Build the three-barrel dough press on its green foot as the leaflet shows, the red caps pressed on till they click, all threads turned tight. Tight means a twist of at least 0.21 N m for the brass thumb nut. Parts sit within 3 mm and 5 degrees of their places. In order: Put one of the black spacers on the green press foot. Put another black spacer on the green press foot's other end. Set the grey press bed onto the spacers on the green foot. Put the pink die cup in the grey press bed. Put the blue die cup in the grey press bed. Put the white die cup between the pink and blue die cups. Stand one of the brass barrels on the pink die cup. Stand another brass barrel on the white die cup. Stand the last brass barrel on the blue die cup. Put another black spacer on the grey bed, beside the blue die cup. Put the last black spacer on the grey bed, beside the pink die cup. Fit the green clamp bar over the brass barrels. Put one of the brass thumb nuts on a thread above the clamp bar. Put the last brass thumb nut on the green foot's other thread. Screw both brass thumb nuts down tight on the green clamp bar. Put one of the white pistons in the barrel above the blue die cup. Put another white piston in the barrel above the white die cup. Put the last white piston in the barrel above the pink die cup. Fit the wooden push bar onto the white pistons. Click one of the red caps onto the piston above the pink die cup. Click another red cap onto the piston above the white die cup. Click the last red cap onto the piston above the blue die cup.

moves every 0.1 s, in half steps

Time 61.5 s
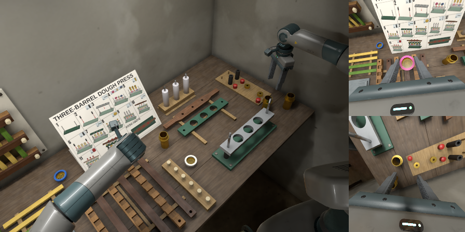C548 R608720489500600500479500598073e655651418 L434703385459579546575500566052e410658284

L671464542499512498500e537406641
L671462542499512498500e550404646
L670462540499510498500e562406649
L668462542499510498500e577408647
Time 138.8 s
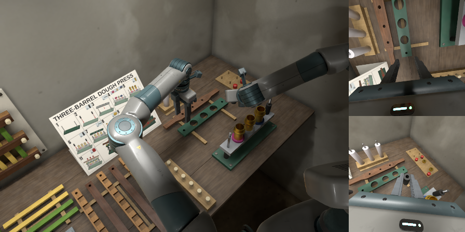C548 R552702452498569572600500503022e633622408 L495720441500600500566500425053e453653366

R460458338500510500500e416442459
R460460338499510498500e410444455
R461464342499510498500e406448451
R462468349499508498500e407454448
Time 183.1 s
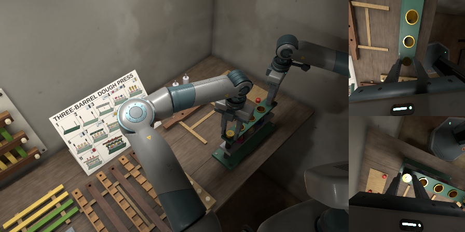C548 R591708449500600500445500417041e668657415 L541708404500600500584500445042e464639368

hold
hold
R497498497500502500460 L500500497500500500460
R497500497 L500502497500500500460
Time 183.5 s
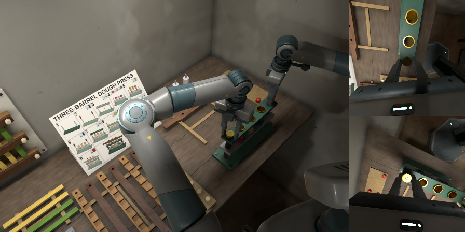C548 R591708449500600500445500416031e668657415 L541708404500600500584500445031e464639368

R499498498 L500500497500500500460
R499498498500508500500 L499500498500506500500
R499498498500542500500 L499500498500544500500
R499498498500584500500e500488497 L499500498500586500500
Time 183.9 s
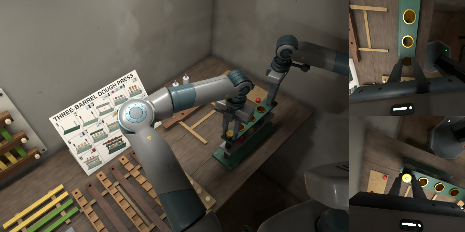C548 R591708449500600500436500423031e668657415 L541708404500600500577500436031e464639368

R499498498500618500500 L499500498500622500500
R499498498500634500500 L500500497500638500500
R499498498500640500500 L500500497500644500500e499540514
R499498498500642500500 L500500497500644500500
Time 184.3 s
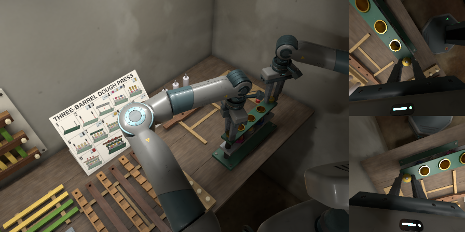C548 R591708449500600500401500484031e668654414 L541708404500600500514500401031e463645370

R499498498501642502500e497484497 L500500497500646500500
R499498498501642502500 L500500497500646500500
R499498498501640502500 L499500496500646500500
R499498498500640500500 L499500496500646500500e502536512
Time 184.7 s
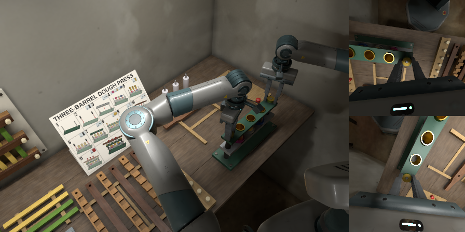C548 R591708449500600500419500558031e668652414 L541708404500600500439500421031e463651372

R499498498500642500500 L499500496500646500500
R500498497500642500500e496478495 L499500496500646500500
R500498497500642500500 L499500496500646500500
R500498497500642500500 L499500496500646500500
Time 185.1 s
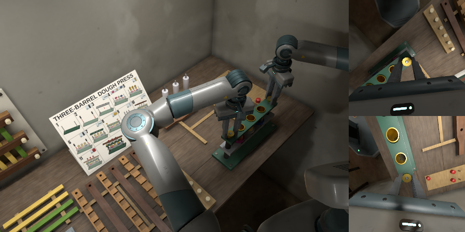C548 R591708449500600500483500599031e668648413 L541708404500600500401500489031e463656374

R500498497500642500500 L498500494500646500500e505530509
R500498497502642499500 L498500494500644500500
R500498497500642500500 L498500494500644500500
R500498497500640500500e492480496 L498500494500638500500
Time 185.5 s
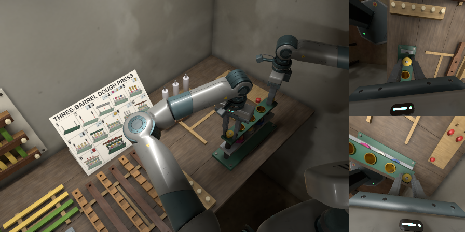C548 R591708449500600500557500582031e668646412 L541708404500600500422500563031e464660375

R500498497500640500500 L498500494500602500500
R500498497499640498500
R500498497499642498500 L496500495500524500500
R500498497499642498500e489476496
